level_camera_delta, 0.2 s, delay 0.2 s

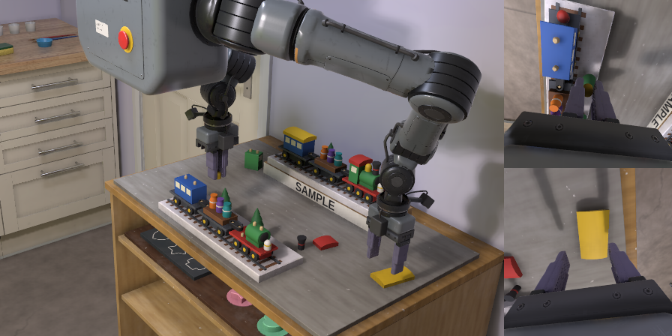R 321 811 1264, -1 100 0, 57 0 -82, 64. L -61 736 1520, 0 100 0, 78 0 63, 16. Base. Camera 871, 2 43 90, 100 -4 0

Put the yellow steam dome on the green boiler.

R523509497500516499500 L545489402500500500495 B500500500
